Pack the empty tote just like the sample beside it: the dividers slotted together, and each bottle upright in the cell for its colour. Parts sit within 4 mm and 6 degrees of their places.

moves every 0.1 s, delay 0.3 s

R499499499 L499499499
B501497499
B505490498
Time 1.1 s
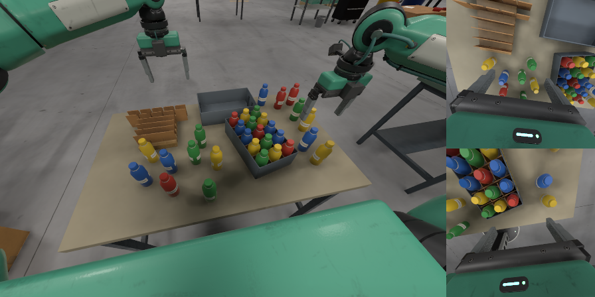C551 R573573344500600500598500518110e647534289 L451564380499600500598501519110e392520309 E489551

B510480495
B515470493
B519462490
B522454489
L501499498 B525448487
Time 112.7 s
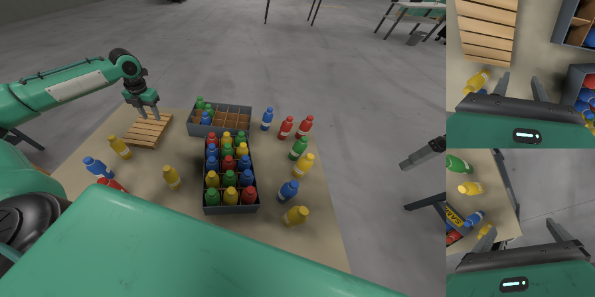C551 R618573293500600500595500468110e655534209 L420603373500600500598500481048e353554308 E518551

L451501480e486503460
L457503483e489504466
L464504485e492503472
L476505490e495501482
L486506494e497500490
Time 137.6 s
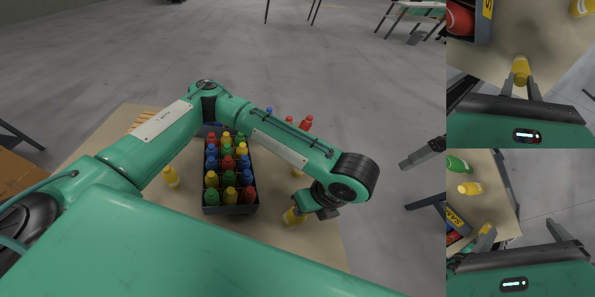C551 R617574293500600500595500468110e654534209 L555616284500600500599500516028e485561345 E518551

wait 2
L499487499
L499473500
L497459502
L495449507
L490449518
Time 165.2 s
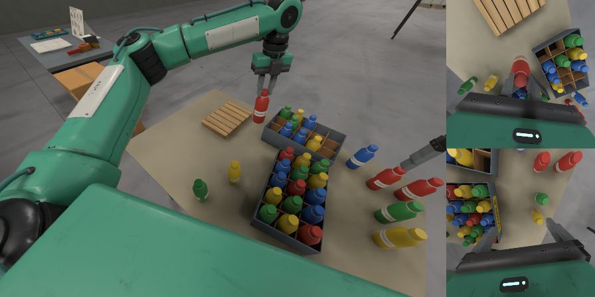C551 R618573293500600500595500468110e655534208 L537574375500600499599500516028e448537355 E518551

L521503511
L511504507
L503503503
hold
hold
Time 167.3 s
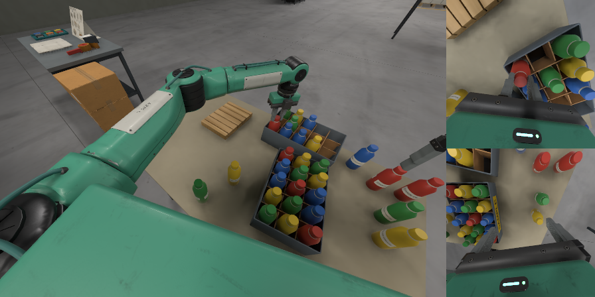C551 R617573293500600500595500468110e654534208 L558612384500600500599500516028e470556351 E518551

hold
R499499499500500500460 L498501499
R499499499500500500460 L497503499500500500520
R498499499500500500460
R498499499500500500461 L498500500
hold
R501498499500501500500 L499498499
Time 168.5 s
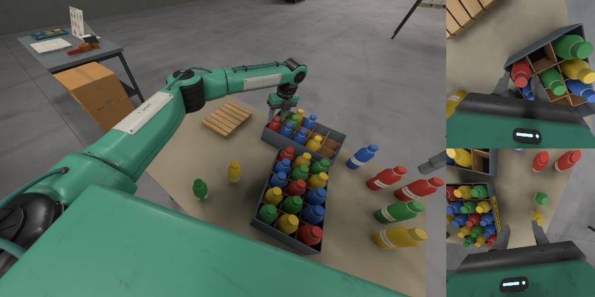C551 R619572292500600500594500465048e655535207 L558612384500600500599500516048e470556351 E518551

R529533489500519499500 L461469498
R517545493500518499500 L450485498
R509548496500518499500 L446494498
R504544497500518500500 L445499497
R501537498500518500500 L445499497e450502502
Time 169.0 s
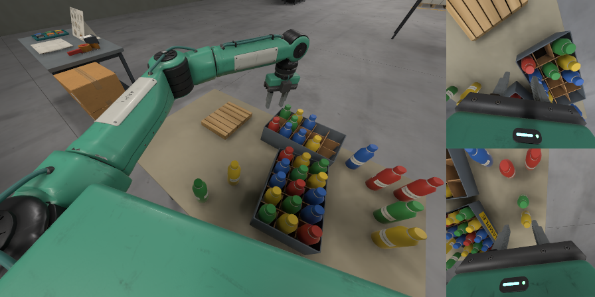C551 R638578286500600500578500437048e654546197 L548593384500600500599500516048e459545354 E518551

R500526498500516499500 L444500497e450500499
R499515499500512499500 L444500497
R498507499500507500500 L444500497
L445500497
L444500497
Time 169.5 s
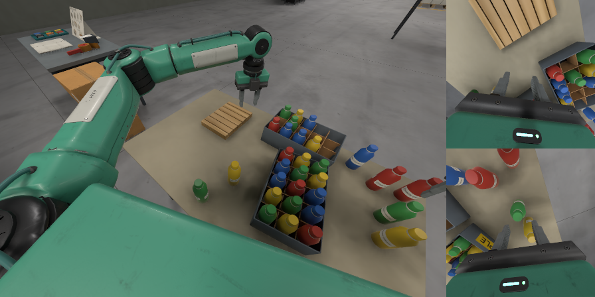C551 R642601285500600500553500415048e654552192 L520591382500600500599500516048e430546356 E518551

L445500496500500501500e454500485
L445501496
L447501497
L453501498
L461502498
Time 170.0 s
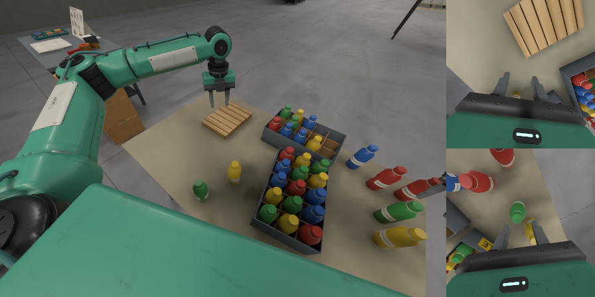C551 R642603285500600500548500412048e654553192 L491591381500600500599500516048e403548350 E518551

L473504498
L484504498
L492502499
hold
hold
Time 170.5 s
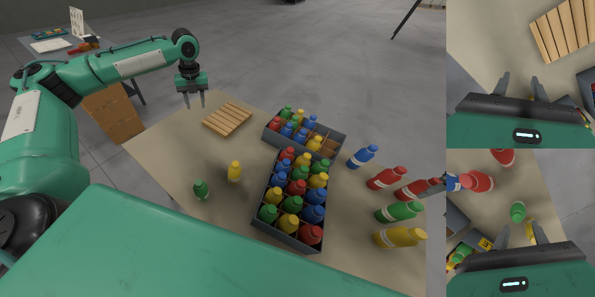C551 R642602285500600500548500412048e654553192 L469593380500600500599500516048e385550341 E518551

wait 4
R499498499
hold
hold
hold
R500506504
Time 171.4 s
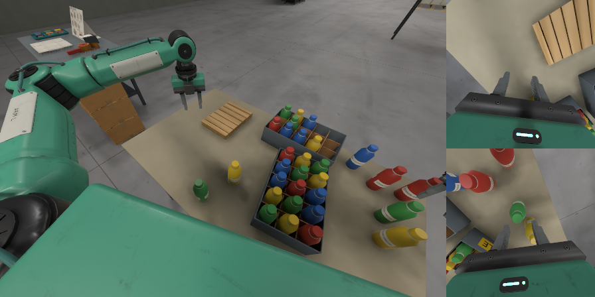C551 R642602285500600500548500412048e654553192 L467593380500600500599500516048e384550340 E518551

R501514509501499500500
R501520508
R500522503
R499518499
R499511499
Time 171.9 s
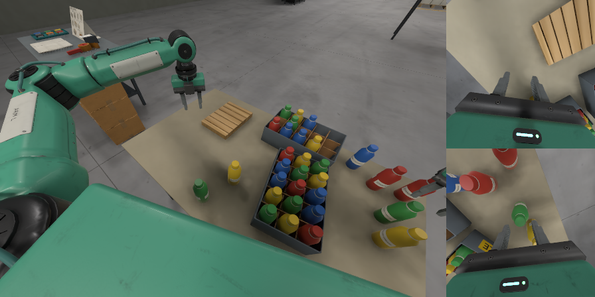C551 R643606288500600500549500413048e655552194 L467593380500600500599500516048e384550340 E518551

R499505499
hold
hold
R499499499500500500460
R499499499500500500460
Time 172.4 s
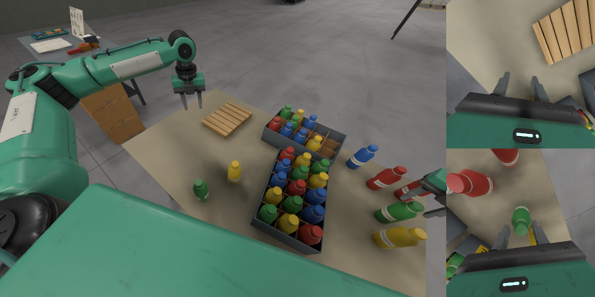C551 R643614288500600500549500413048e655552195 L467593380500600500599500516048e384550340 E518551

R499499500500500500460
hold
hold
hold
hold
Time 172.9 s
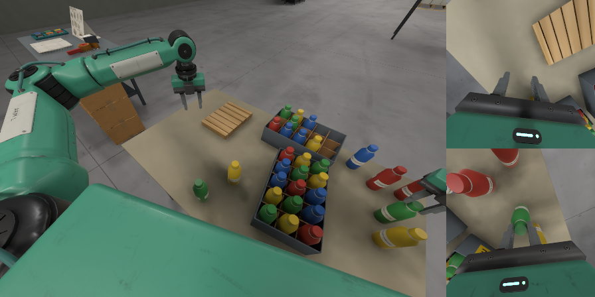C551 R642614288500600500549500413028e655552195 L467593380500600500599500516048e384550340 E518551

hold
R499487499
R499473500
R496458504
R493449509
R488447517
R484451524
R478458531
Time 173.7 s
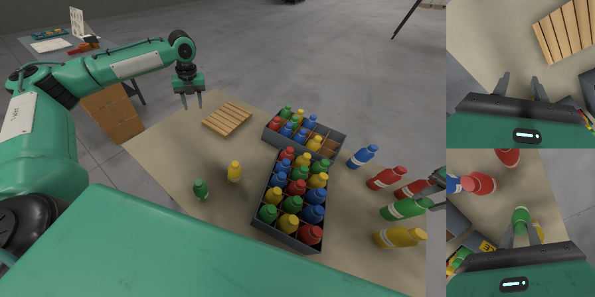C551 R642604289500600500549500413028e655551196 L467593380500600500599500516048e383550340 E518551

R474465536
R471473540500501499500e496466548
R470479542e492467551
R469485544e489472552
R469490545e486477552
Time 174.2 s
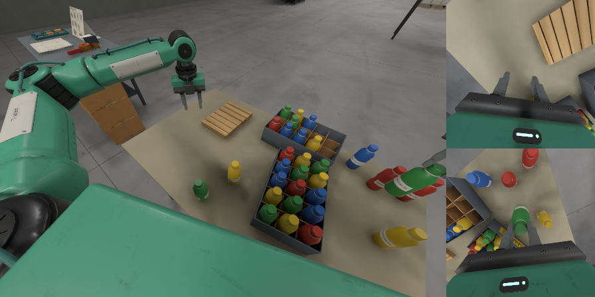C551 R632580303500600500549500413028e656537213 L467593380499600500599500516048e383550340 E518551

R468493546e484481552
R469496545e482485551
R472499540e482489545
R477501533e483493538
R484503522e488498526 L500499498
